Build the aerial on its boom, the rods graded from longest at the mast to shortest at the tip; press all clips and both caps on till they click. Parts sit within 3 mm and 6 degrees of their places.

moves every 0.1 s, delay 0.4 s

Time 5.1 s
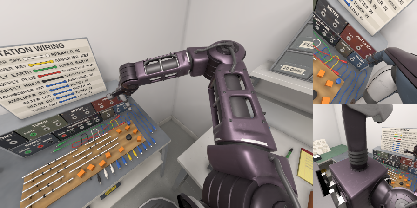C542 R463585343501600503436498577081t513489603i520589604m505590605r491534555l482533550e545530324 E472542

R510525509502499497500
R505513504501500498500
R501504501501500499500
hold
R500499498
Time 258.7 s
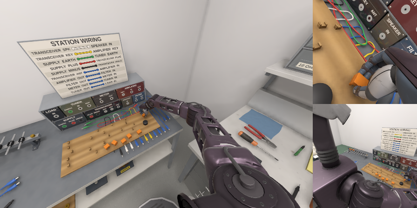C542 R477644380500600500421499562019t513523605i520555606m506554606r492534556l482533550e543584322 E472542

Rr500500498l501500498
Rt500509498r500500498l501500498
R500495499r500500498
R500486499
R498474499r500500498l500500498
R495465497500501500500e506482505
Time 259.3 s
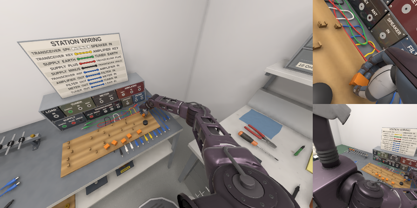C542 R477644380500600500421500562018t513524604i520555606m505554605r492534553l482533548e543584322 E472542

R487461495500504500500e501480506
R474460492500509500500r500501498l500500498
R461465487500513500500
R452473484500516500500
R449483481500517500500
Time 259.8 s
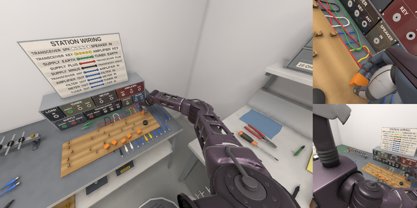C542 R476635380500600500422500562018t513524605i520554606m505554605r492534550l482533545e545580324 E472542

R450490479500517500500i499496498r499501499l500501499
R455494478500516500500
R461497479500514501500e461498495
R467499481501512501500
R472499484501510500500
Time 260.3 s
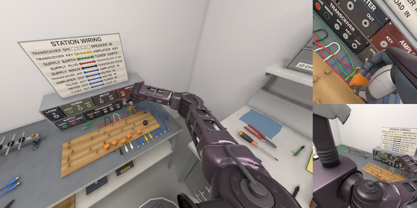C542 R456619373500600500439500579018t513524605i520554606m505554605r492535548l482533544e532574326 E472542

R478499486500507500500
R483499488500505500500e481493496
R490500492500504500500e488489499
R496499496e494493500
Re498499500
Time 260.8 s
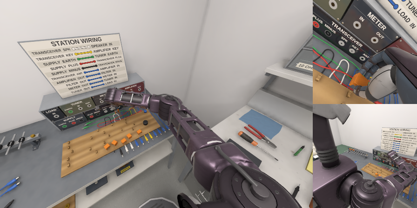C542 R436618364500600500460500592018t513524605i520554605m505554605r491535547l482534543e511574324 E472542

hold
hold
hold
hold
R500500498
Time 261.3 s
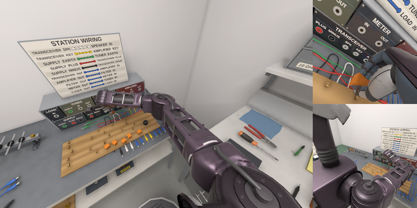C542 R431617361500600500466500594018t513524605i520554605m505554605r491535547l482534543e506571322 E472542

hold
R500500499
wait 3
B501504501
B502510502
Rt502510497r500501499l500501500 B504518503
B506525505
B507531507
B509537508
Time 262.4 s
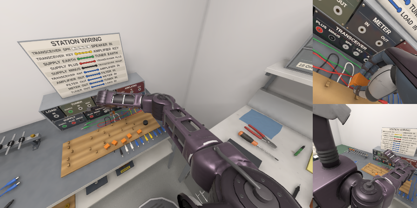C542 R431618361500600500466500594018t513524605i520554605m505554605r491535547l482534543e506571322 E472542

B510544509
Rt500509498 B511550510
B512554511
B513558512
B514561512
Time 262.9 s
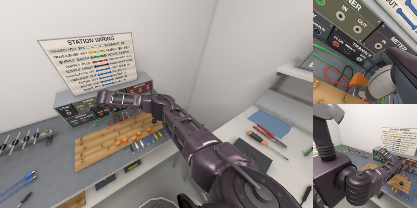C542 R431618361500600500466500594018t514524604i520555605m505554605r491536547l481535543e505571322 E472542

B514564513
B515567514
B515567514
B515568513
B515568513
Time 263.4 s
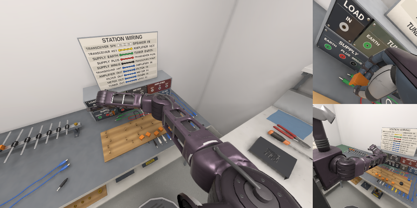C542 R431618361500600500466500594018t513524604i520555605m505554605r491536547l481535543e506571322 E472542

B515568514
B515566514
B514563513
B513560512
B513557511
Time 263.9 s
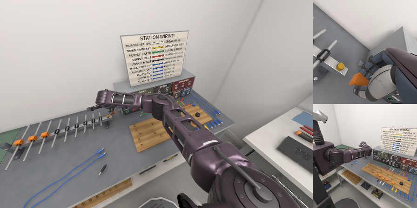C542 R431618361500600500466500594018t513524604i520555605m505554605r491536547l481535543e506571322 E472542

B512552511
B511548510
B509542509
Rt499509498 B508536507
B507530506
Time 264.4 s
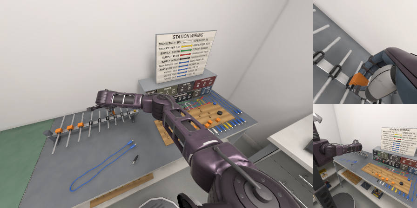C542 R432618361500600500466500594018t513524604i520555605m505554605r491536547l481535543e507571323 E472542

B505523505
B503516503
B502508501
hold
hold
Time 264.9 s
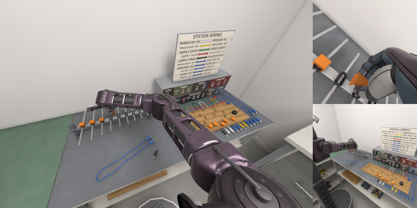C542 R432618361500600500466500594018t512524604i520554605m505554605r491536547l481535543e507571323 E472542

hold
hold
hold
hold
hold
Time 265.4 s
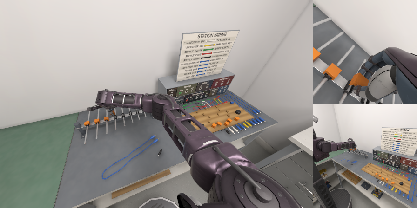C542 R431618361500600500466500594018t512524605i520554605m505554605r491536547l481535543e506571322 E472542

R501504502
R501509505t501510497
R501510504
R500509501
R500508499
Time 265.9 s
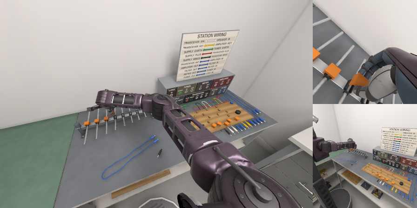C542 R431618361500600500466500594018t512524605i520554605m505554605r491536547l481535543e506571322 E472542

R500508499
R500505499
hold
hold
hold
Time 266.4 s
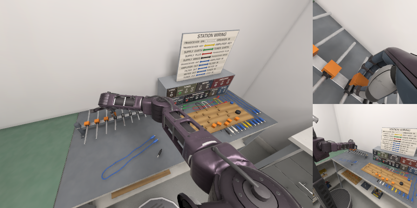C542 R432623362500600500466500594018t512524604i520554605m505554605r491536547l481535543e506574322 E472542

R500500499
R500502499
R500504499
R499505498
R499505498
R500505499
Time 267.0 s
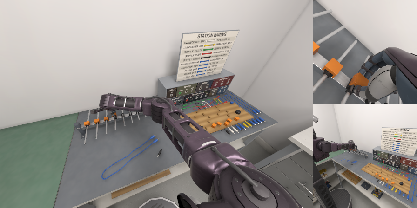C542 R432625363500600500466500594018t512524604i520554605m505554605r491536547l481535543e506574321 E472542

R500504499
R500504499
hold
hold
hold
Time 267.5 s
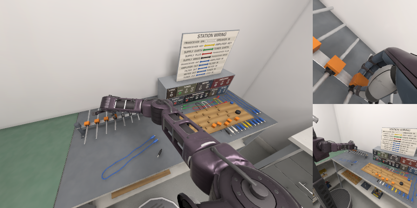C542 R432627363500600500466500594018t512524604i520554605m505554605r491536547l481535543e505576321 E472542

Rt501505499i499498500m500497499
Rt500501500i500500501m500499500
Rt500498500i500502500m500502500
Rt500497500i500503500m500503500
hold
Ri500501500m500503500
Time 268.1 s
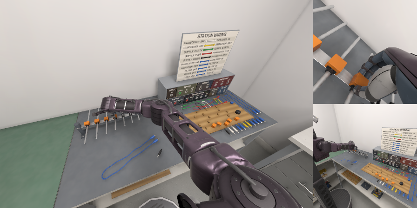C542 R432628363500600500466500594019t513523604i520555605m506554605r491536547l481535543e505576321 E472542

Rt500499500r500500501l500500501
Ri500501500r500498505l501498504
R499496498r500499504l500499503
R499490498r500498505l501499504
R500489499r500499504l501499503
R500493499r500499504l501499503
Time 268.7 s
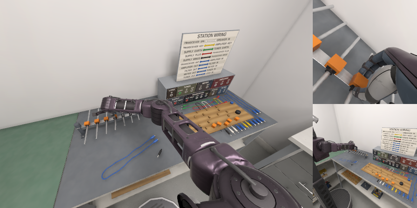C542 R432628363500600500466500594025t513520604i520558605m506559605r491536547l481535543e505576321 E472542

R500496498r500500502
Rr500500501l500500501
Rl500500501
hold
Rt500505500i500495500m500494500
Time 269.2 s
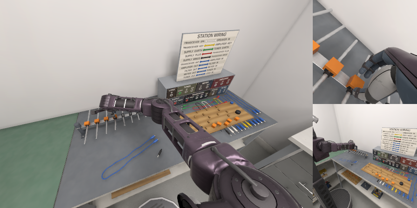C542 R432625363500600500466500594026t513520604i520559605m506559605r491534554l482533549e506575321 E472542

hold
Ri500495500m500494500
Rt500504500i500495500m500494500
Rt500504500i500495500m500494500
Rt500504500i500495500m500494500
Rt500504500i500495500m500494500
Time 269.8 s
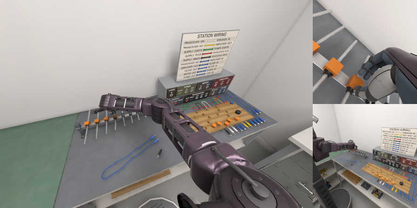C542 R432625362500600500466500594018t513524604i520554605m506554606r491534555l482533550e506575321 E472542

Rt500504500i500495500m500494500
Rt500504500i500494500
Rt500505500
R499501499t500505500
R499504499t500503500i500498499m500499499
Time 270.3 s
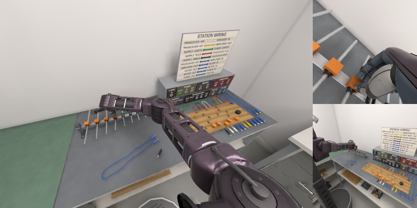C542 R432625362500600500466500594004t513530604i520547606m506545606r491534555l482533550e506575321 E472542

R500505498t500505498i499496499m499497498r500500499l500500499
R500506498t500504499i499497499m499498499r500500498l500500498
R500508499t501508497i499495498m499496498
R500511499t501509497r500500498l501501498
R500513500r500500498l501501498
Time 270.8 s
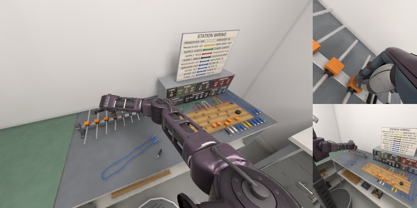C542 R432625363500600500466500594000t513534605i520542605m506542605r491534555l482533550e505575321 E472542

R500515500r500500498
R500516501r500500498l500500498
Rr500500498
Rr500500498l500500498
Rr500501498
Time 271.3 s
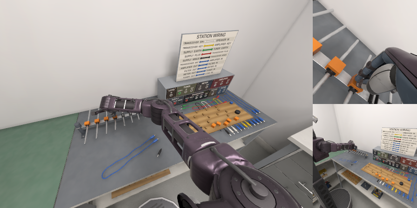C542 R431626363499600501466499594000t513535604i520541605m504540605r492534552l482534547e505576322 E472542

Rr500501498l500501498
R500510501
R500498501
R505486503500497499500r500501499l500501499e510489507
R514475507500492500500
R529476510500486500500t501505498i499498499m500499499l500500501
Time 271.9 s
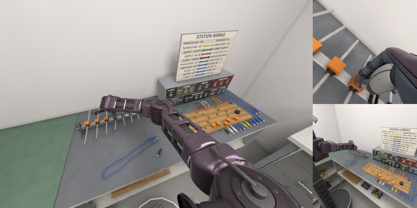C542 R431626363499600501466499594000t513536604i520541605m504540605r492534548l482534544e504576322 E472542

R542486515500480500500t500496500i500506501m501507501r500499503
R548495518500476500500t500485501i500516501m501517501r500499507l500499504
R548499516500476500500t500482500i501518500m501518500r500499506l500499504
R543500512500478500500t500486500i499514499
R538499508500480500500m500506500r500500502e537496499
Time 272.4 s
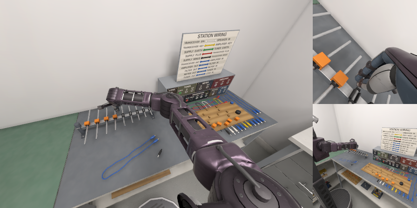C542 R441618366500600500452500588000t513536604i521542605m505541605r492535548l481535543e515572325 E472542

R533499506500483500500l501499503e529496498
R528499505500486500500e523499497
R523500504500488500500e516500498
R518500502500491500500
R511499501500494500500
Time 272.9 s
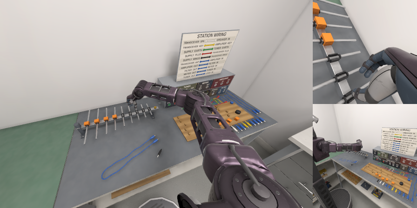C542 R464617373500600500421500561030t513518604i520561605m506561605r492534555l481534548e539571327 E472542

hold
hold
hold
B500498498
B498492493
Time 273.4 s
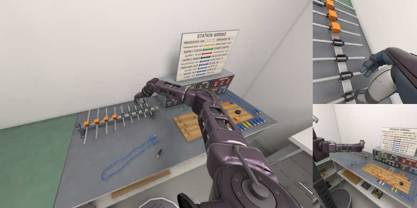C542 R473617375499600500412499547031t513517604i520561605m506561605r492534555l482533550e548570326 E472542

B496483485
B494475477
B492467470
B490460464
B488454458
